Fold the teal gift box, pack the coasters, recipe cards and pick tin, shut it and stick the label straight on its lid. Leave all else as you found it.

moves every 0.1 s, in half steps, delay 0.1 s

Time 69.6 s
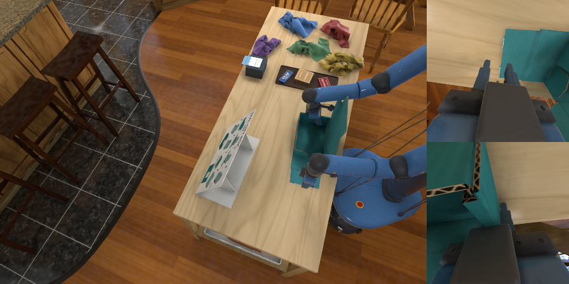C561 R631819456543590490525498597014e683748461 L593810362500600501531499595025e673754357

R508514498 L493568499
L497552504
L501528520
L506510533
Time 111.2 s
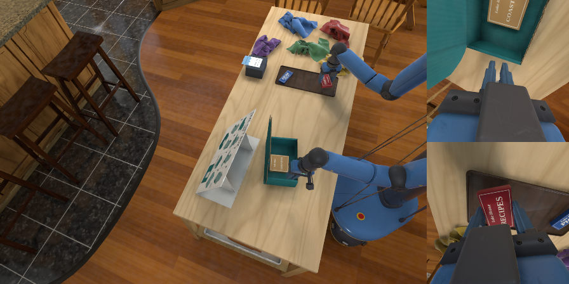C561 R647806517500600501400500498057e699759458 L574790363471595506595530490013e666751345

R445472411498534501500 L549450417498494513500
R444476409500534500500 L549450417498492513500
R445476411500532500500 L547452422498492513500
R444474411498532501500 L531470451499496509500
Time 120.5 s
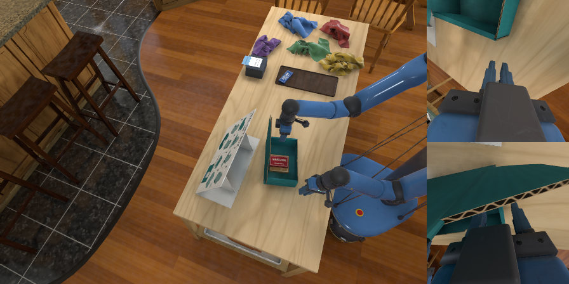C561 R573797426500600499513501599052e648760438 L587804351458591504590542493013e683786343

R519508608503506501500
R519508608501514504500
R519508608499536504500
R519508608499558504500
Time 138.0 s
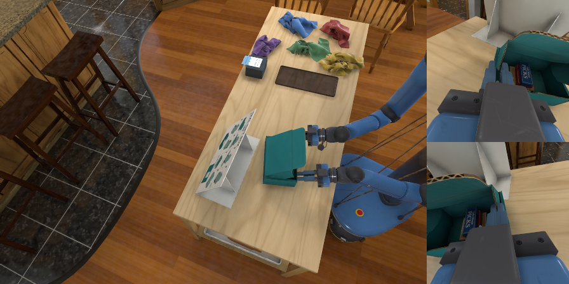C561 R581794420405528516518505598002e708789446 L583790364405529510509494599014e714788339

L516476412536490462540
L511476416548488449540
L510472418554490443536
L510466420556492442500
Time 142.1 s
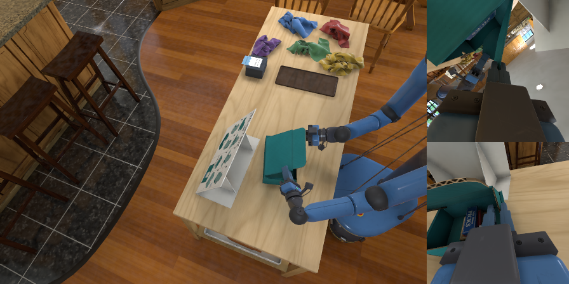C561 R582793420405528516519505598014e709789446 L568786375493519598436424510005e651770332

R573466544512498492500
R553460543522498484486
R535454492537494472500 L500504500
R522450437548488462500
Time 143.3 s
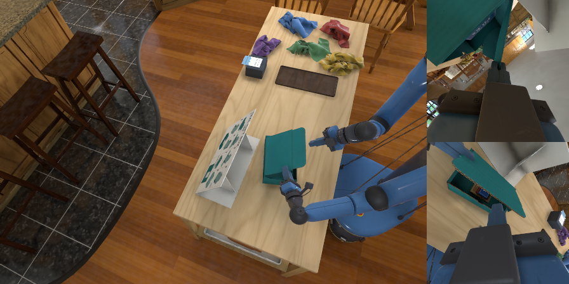C561 R594768392433573516451441565000e680778421 L568786375493519598436424510005e651770332

R433486436530434460500
R451500445525442468500
R489524462513466483500
R520542478502488495500
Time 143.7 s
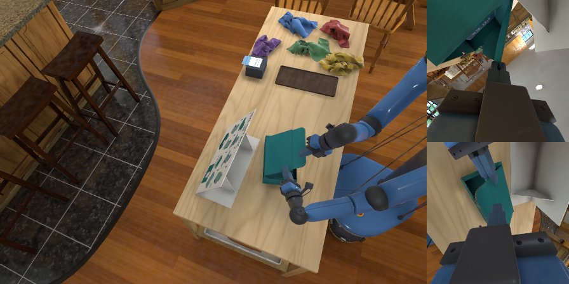C561 R581765379452587509415451519000e661761411 L568786375493519598436424510005e651770332

R530542489
R528540495
R522550497500500500500 L502506499502500499500
R516558497 L502506499503500501500
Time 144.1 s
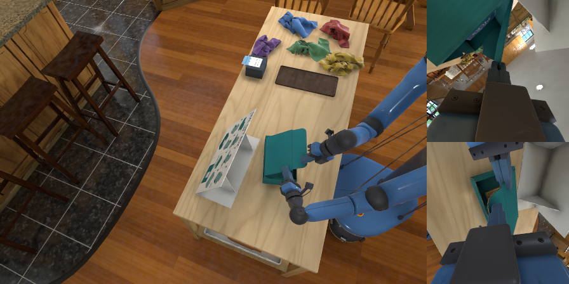C561 R586773376453588507413453514000e666766412 L569786375493519598437423510005e651771332

R506564498 L500506500
R496564499 L500506500504500499500
R487556500 L502506499502498499500
R482548502 L502506499503498501500
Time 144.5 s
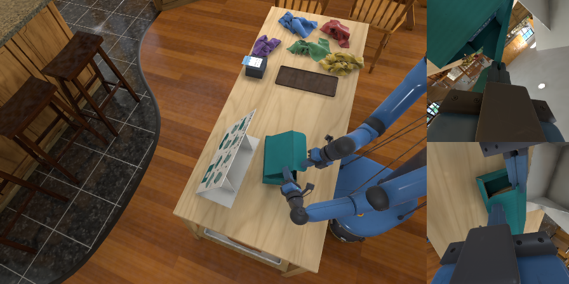C561 R587785375453588507413452514000e670770415 L569787375492518598440421510005e652771332

R478542503 L502506499503500501500
R476538504 L504508499503500503500
R474532505 L504508499503500503500
R476528504 L506510498505500507500
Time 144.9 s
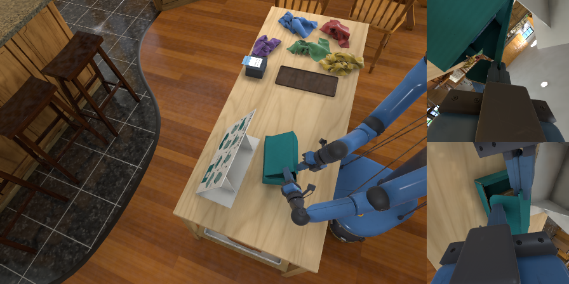C561 R583792376453588507413452513000e670771416 L570789375491517598444418509005e653772332

R488530502 L508518499507500513500
R501530502 L512524498507500519500
R506528500 L514526497508500523500
R504522501 L512524498507500519500
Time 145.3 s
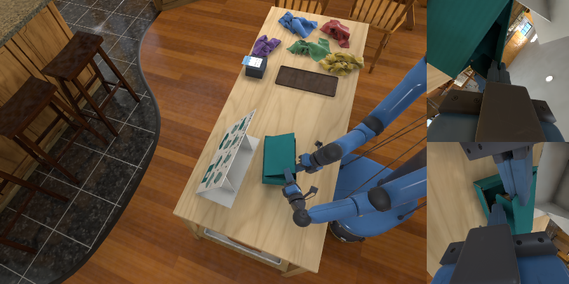C561 R582798376454588507413453513000e670771417 L571792374488514598455411507005e656774332

hold
hold
hold
R503472509501498502500 L504506501501502497500
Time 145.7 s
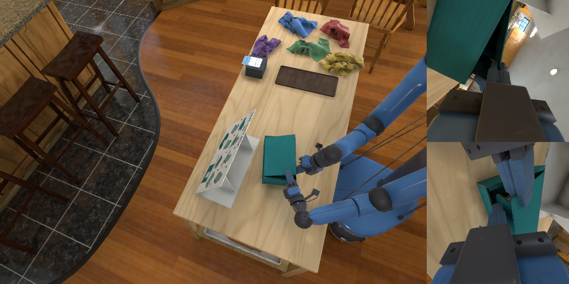C561 R583801376454589507412453513000e671772418 L572794374487510599464407505005e657775332

R508446516501494502500
R498428524
R479428531 L504506501
R452458538
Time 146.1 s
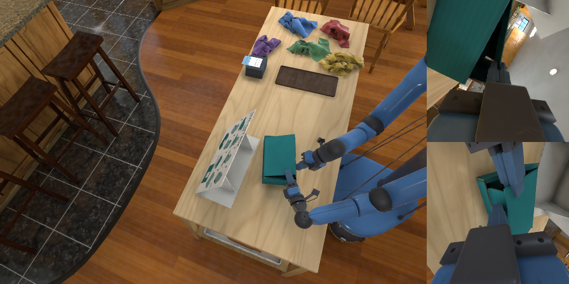C561 R584792378454589506412454510000e671772418 L572794374486510599464407504005e657775332

R437498539 L502504499501502496531
R458518525
R490520508
R504512501
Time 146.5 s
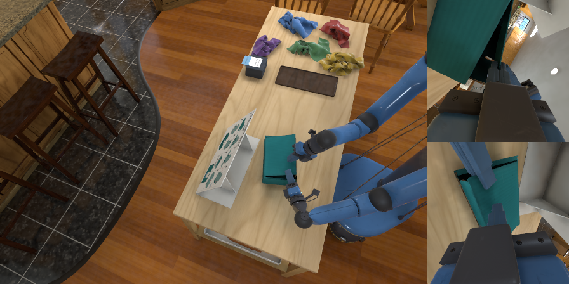C561 R574789386454588506412453511000e665768420 L573795374487510599464407505009e657775332

hold
hold
L499498498
L502498480
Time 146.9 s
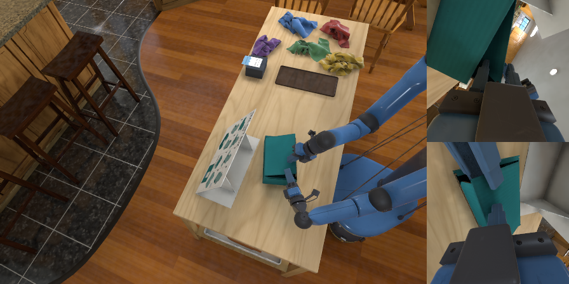C561 R574790386453588506413453511000e665769420 L573795374488510599463407505036e657774332

L505496460
L507494449
R502504499 L506494451
R506516498 L503496471
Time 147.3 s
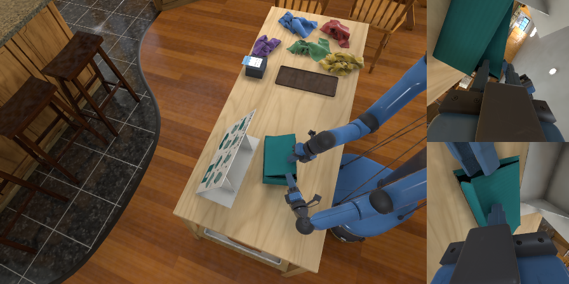C561 R574790386453588506413453511000e665769420 L574794367488510599463407505036e657774329

R512530498
R512536498 L500500500
R510536499
R508534499
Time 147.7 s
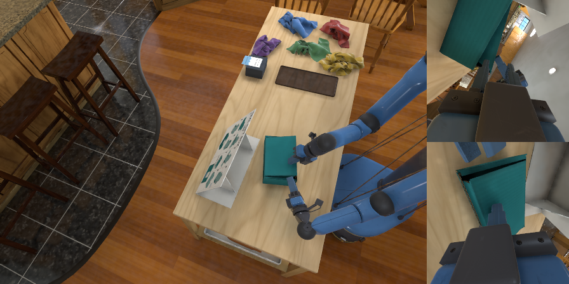C561 R576795385453588506413453511000e668771421 L574794363488510599463407505036e657774327

R506532500
R504526499
R502520499
R502512499
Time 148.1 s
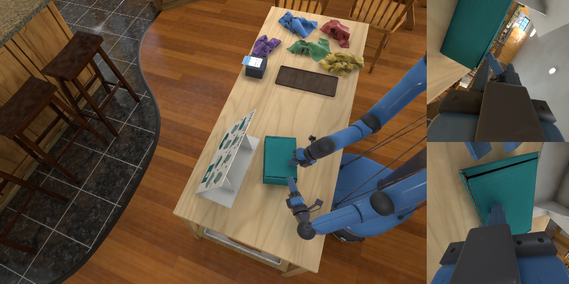C561 R577802385453588506413453511000e670773422 L574794363488510599463407505036e657774327

hold
hold
R511466500500504500500
R519434500504510505540
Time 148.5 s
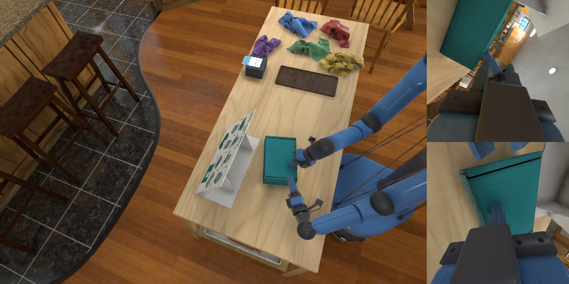C561 R577804385453588506413452511000e671773422 L574794363488510599463407505036e657774327

R512440504510532518540
R505464509516554528540
R502478512520564533540
R500484513521564535540
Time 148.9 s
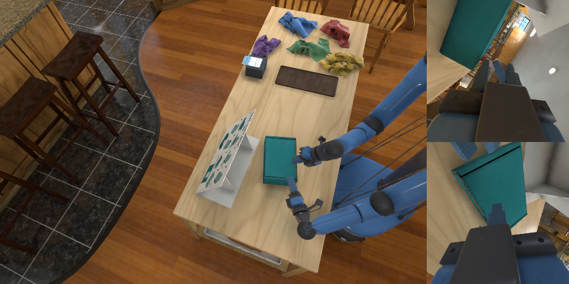C561 R580793386446581524423442526002e672772418 L574794363488510599463407505036e657774327

R500494513521564537500
R500502511520562533500
R500502506512538521500
hold
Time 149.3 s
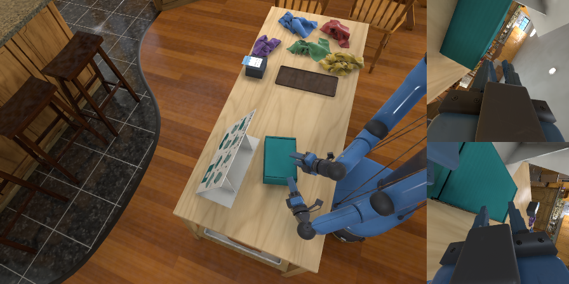C561 R580792389448560561459420544042e669765407 L574794363488510599463407505036e657774327

hold
R501500502500500500500
R501500502
hold
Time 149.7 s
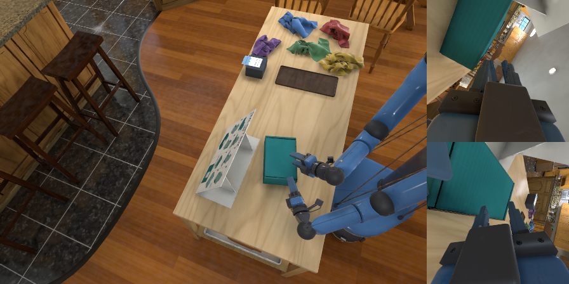C561 R580791389450557565465418545042e668763406 L574794363488510599463407505036e657774327

B500501499
B499504497
B499507496
B498511495
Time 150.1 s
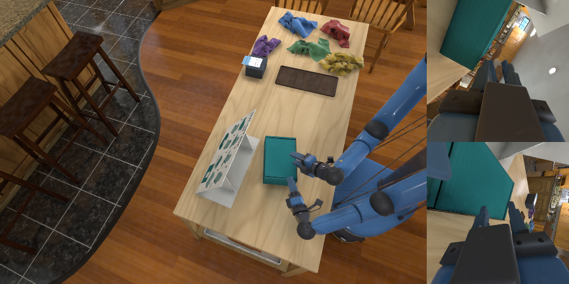C561 R580791389450557565465418545042e668763406 L574794363488510599463407505036e657774327

B498514493
B497516491
B497519490
B497522489
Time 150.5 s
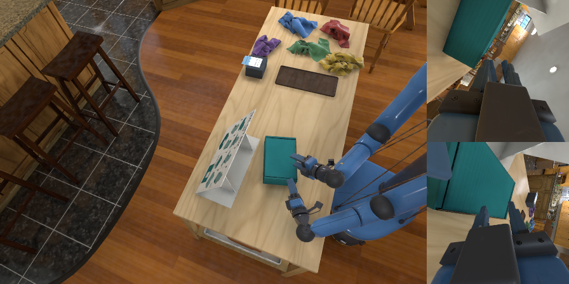C561 R581791387451557566466418546042e669763401 L574794360490510599463407506036e656774323

B497525487
B496527486
B495530485
B495532483
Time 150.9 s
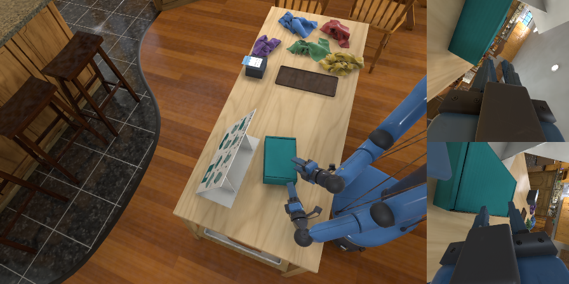C561 R581792382454557568468418547042e670763393 L573794356494510599463407507036e653774315

B495535481
B495537480
B494539479
B494541478
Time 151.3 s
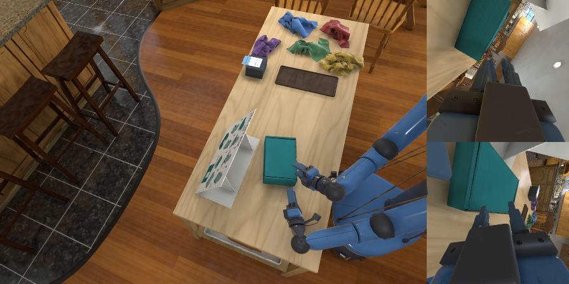C561 R581791375458557570471418549042e671763381 L572794349500510599464407509036e650774304

B493544477
B493546476
B493548476
B494549475
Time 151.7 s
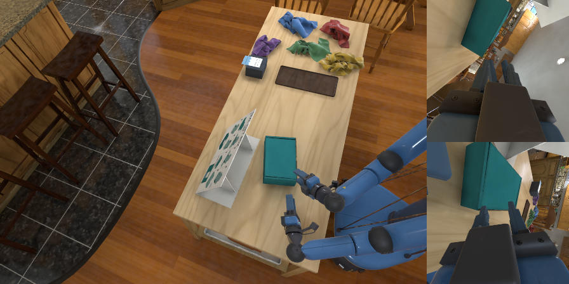C561 R582791367462557573473418551042e671763366 L571794342506510599464407512036e645774291

B493551473
B493552472
B492554472
B492554472
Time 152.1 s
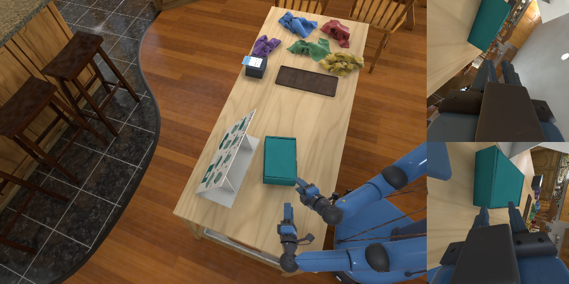C561 R580792355469557576478418553042e669763348 L568794332515510598465407515036e638774275

B492555471
B493556470
B493557470
B492558470
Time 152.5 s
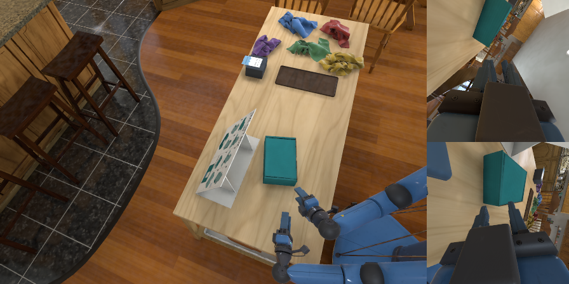C561 R579791344476557578483418554042e667763329 L564794322523510597467407518036e628774259

B492558470
B492558470
B492558470
B492558469
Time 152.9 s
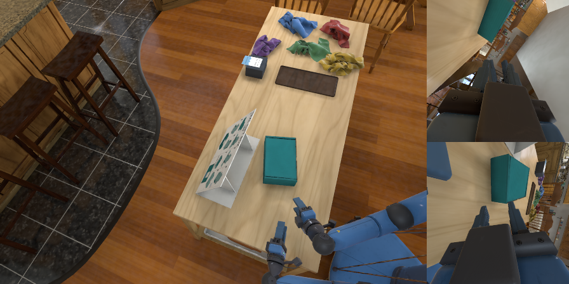C561 R575791333483557580488418556042e662763309 L559794312532510594469407521036e617774244

B492558469
B492558470
B492557471
B492556471
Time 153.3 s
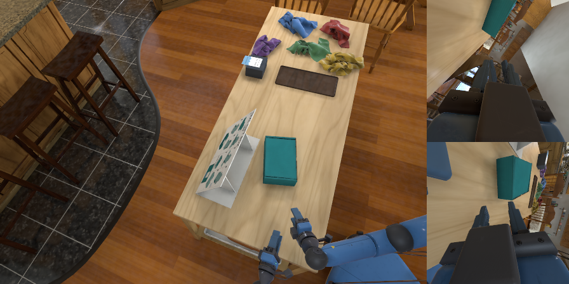C561 R571791322491557582493418557042e655763290 L552794302541510591471407524036e604774229

B492555471
B493554471
B493553472
B493552473
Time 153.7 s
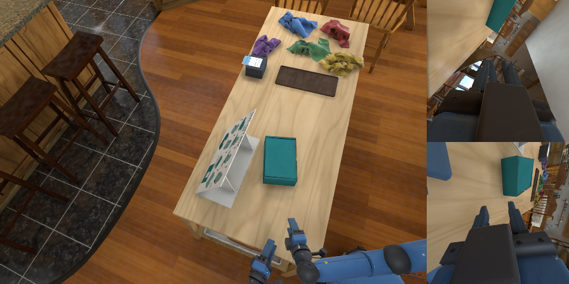C561 R566791311498557582498418557042e647763273 L546794294549510587473407526036e591774216

B493550474
B493549474
B493547475
B493545476
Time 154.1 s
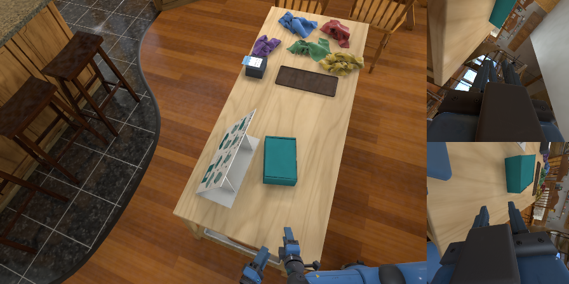C561 R561791302505557582503418557042e638763257 L539794286556510582475407528036e578774205

B494543478
B494541479
B494539480
B495537481
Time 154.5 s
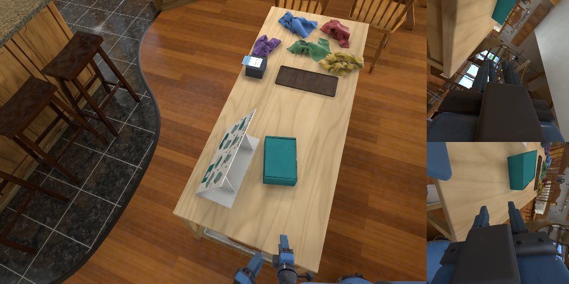C561 R556791295510557582507418557042e630763245 L533794281561510578477407530036e566774197

B495535482
B495532483
B496529484
B496526486
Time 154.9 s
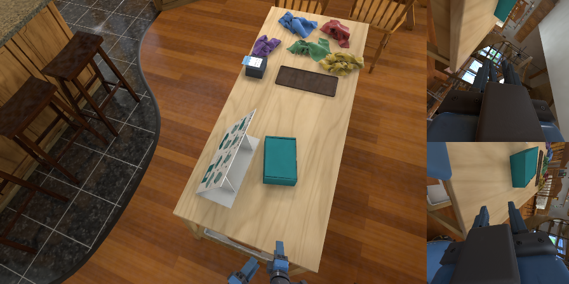C561 R551792289515557581510418556042e622763235 L528794276566510575479407531036e556774191

B496524487
B497521489
B497518490
B497515492
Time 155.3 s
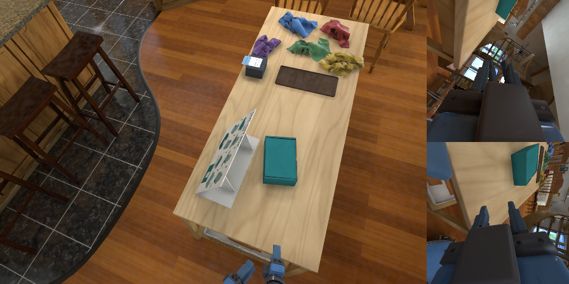C561 R548791286518557580512418556042e617763229 L524794274569510572480407532036e549774187

B498513494
B499510495
B499507496
hold
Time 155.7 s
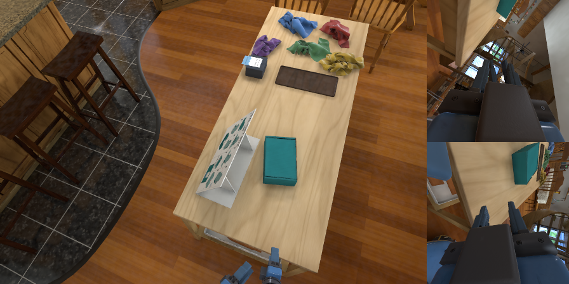C561 R546791284520557580514418555042e614763225 L522794272570510571481407532036e545774185

B500501500
B501503499
B503506497
B505510496
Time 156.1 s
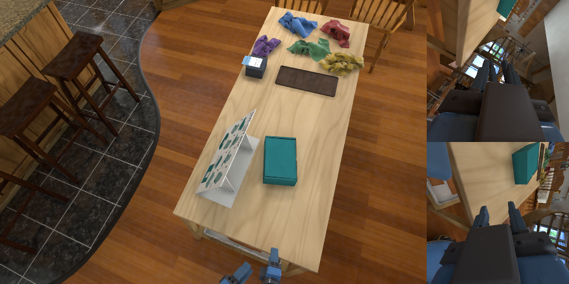C561 R546791283520557580514418555042e613763225 L521794272570510570481407532036e544774185

B507513495
B508517493
B510520491
B511523490
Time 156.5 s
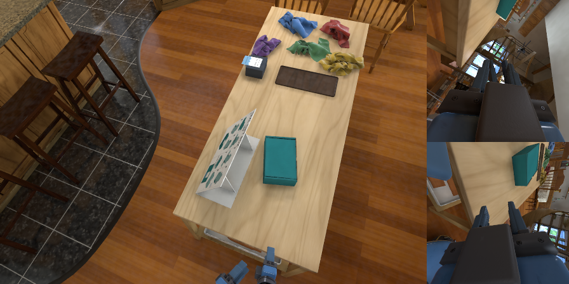C561 R541791284521557579515418555042e608763224 L517794273572510569482407533036e538774186

B513526489
B515530488
B517533486
B518535485
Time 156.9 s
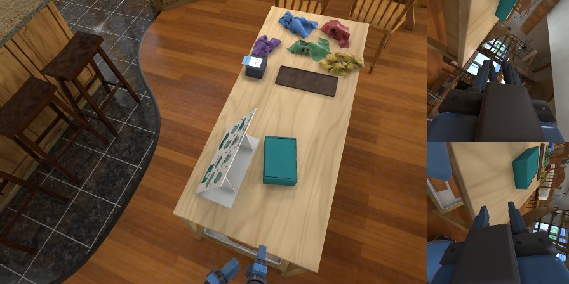C561 R533791286524557579517418555042e597763224 L508794276574510567483407533036e526774188

B519538484
B520541483
B522543481
B523546480
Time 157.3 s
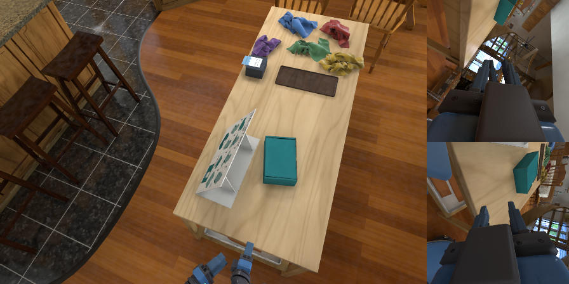C561 R520791289528557577519418554042e581763224 L495794280577510563484407534036e509774192

B525549479
B526551478
B527552478
B528555477
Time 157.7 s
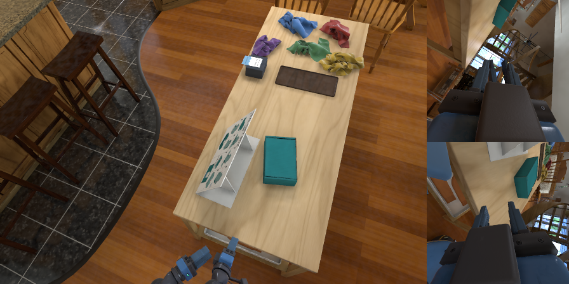C561 R505791295533557575523418552042e561763226 L479794287581510558487407535036e487774198

B529557476
B530559475
B531560474
B532561473
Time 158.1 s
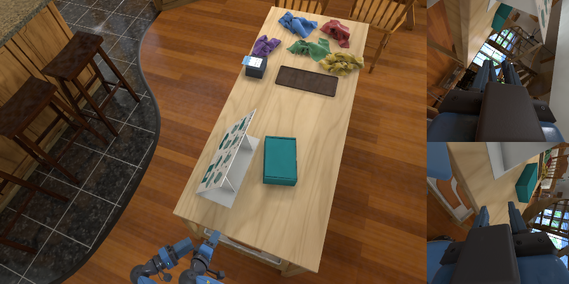C561 R486791302538557573526418550042e538763229 L460794296585510552489407536036e462774206

B533562473
B533564473
B533565472
B534565472
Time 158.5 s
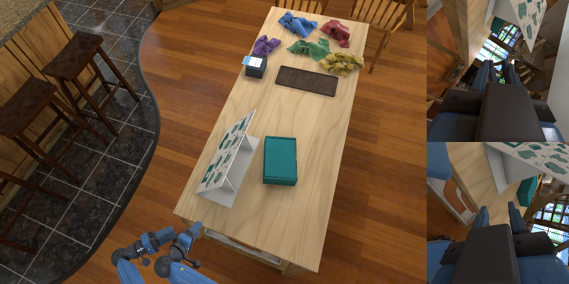C561 R467791311544557569531418548042e512763234 L440794308589510545492407537036e434774219

B534566472
B534567472
B535567471
B535567471
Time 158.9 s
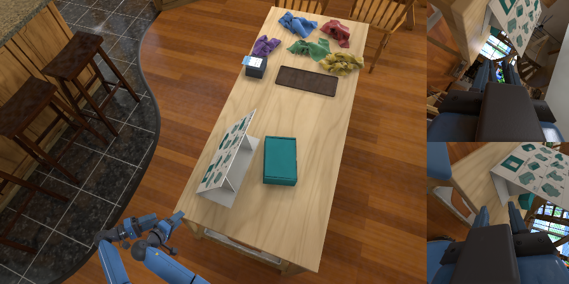C561 R447791323550557565535418545042e486763242 L420794322592510537495407537036e407774233

B535567471
B534566472
B534566472
B534565472
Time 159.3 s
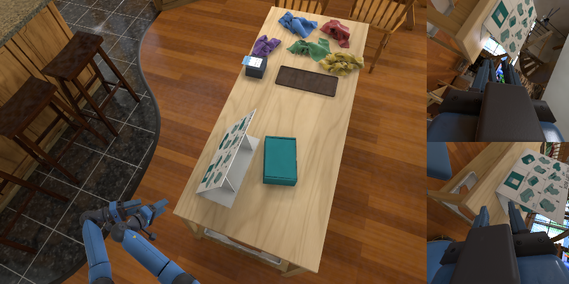C561 R428791337556557561538418542042e460763253 L402794338595510528499407538036e380774251

B534565472
B533564473
B532563473
B532561473
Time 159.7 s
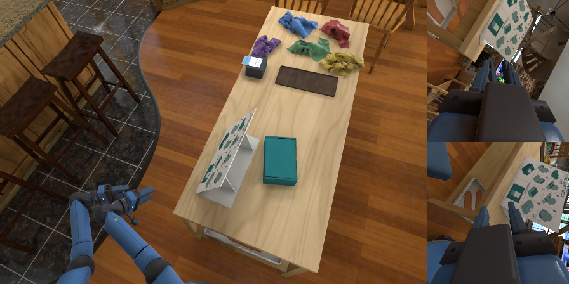C561 R411792352561557556542418539042e436763266 L385794356597510520502407538036e356774270

B531560474
B530559475
B529557476
B528555477
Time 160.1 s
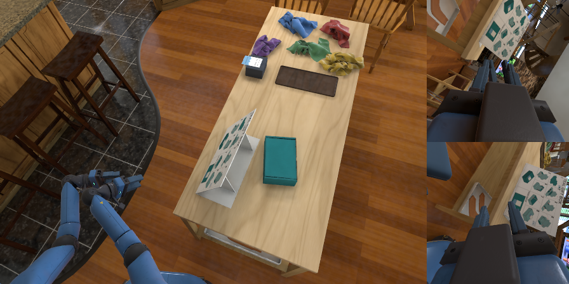C561 R397792367565557551545418535042e414763279 L371794373599510512505407537036e335774290

B527553477
B526551478
B525548479
B523546481
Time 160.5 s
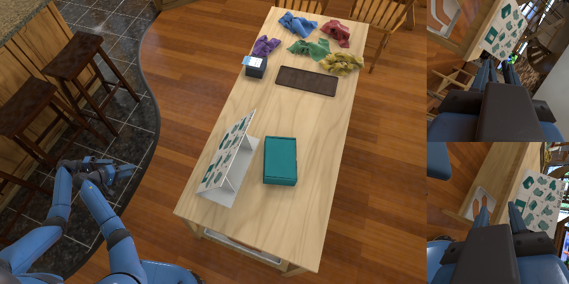C561 R385791381568557546547418532042e396763292 L359794389599510505507407537036e318774309

B522544481
B521541482
B519538484
B518535486
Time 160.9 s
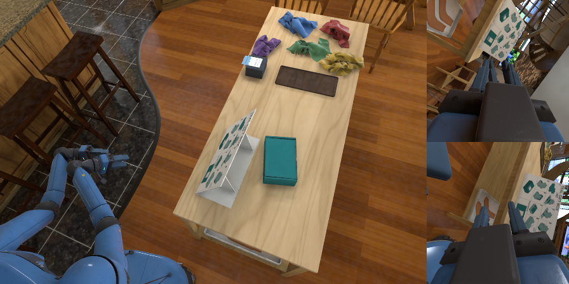C561 R376791393571557542549418529042e382763304 L351794403599510499509407536036e305774325

B516532486
B515529487
B513527489
B511524490
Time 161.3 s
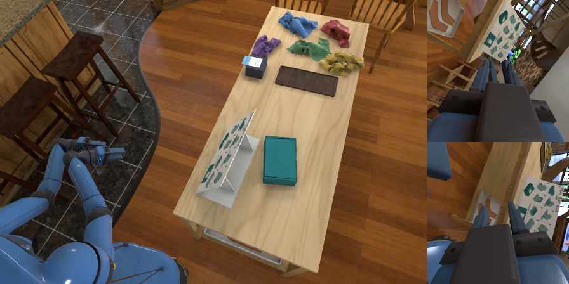C561 R370792403573557539550418527042e372763313 L345794413599510495511407536036e296774338

B510520491
B508516493
B507513495
B505510496
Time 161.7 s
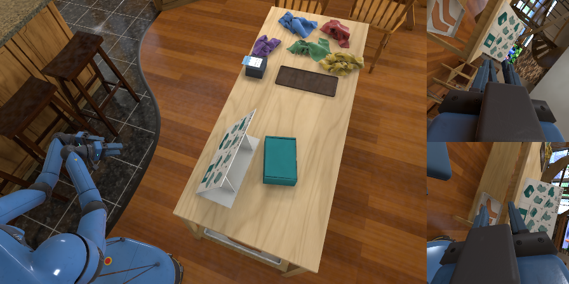C561 R366792409574557537551418526042e366763320 L342794420599510493512407536036e291774346

B503507497
hold
B501501499
B502501499
